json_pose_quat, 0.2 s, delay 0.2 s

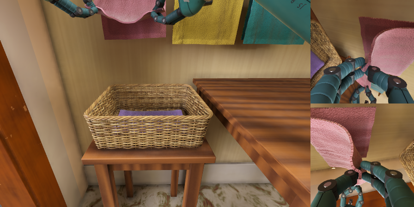R 681 -7 1029, 71 67 -21, -17 -13 -98, 0, tips 0 -7 145, 12 5 147, -12 5 147. L 676 187 1038, 72 -56 -41, 41 -12 90, 0, tips 0 7 145, 12 -3 148, -12 -3 147. Base. Head 0 24. Camera 190 0 956, 91 0 -41, 0 -100 0
{"right": {"position": [0.681, -0.007, 1.029], "rotation": [0.579, -0.713, 0.314, -0.240], "gripper": 0.000, "thumb": [0.000, -0.007, 0.145], "index": [0.012, 0.005, 0.147], "middle": [-0.012, 0.005, 0.147]}, "left": {"position": [0.676, 0.187, 1.038], "rotation": [0.506, 0.721, 0.429, 0.202], "gripper": 0.000, "thumb": [0.000, 0.007, 0.145], "index": [0.012, -0.003, 0.148], "middle": [-0.012, -0.003, 0.147]}, "base": [0.000, 0.000, 0.000], "head": [0.002, 0.419]}

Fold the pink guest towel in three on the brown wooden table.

{"right": {"position": [0.680, -0.007, 1.035], "rotation": [0.575, -0.713, 0.329, -0.229], "thumb": [0.000, 0.019, 0.130], "index": [0.012, -0.017, 0.136], "middle": [-0.012, -0.014, 0.137]}, "left": {"position": [0.674, 0.186, 1.044], "rotation": [0.495, 0.721, 0.446, 0.190], "thumb": [0.000, -0.019, 0.130], "index": [0.012, 0.020, 0.135], "middle": [-0.012, 0.016, 0.136]}}
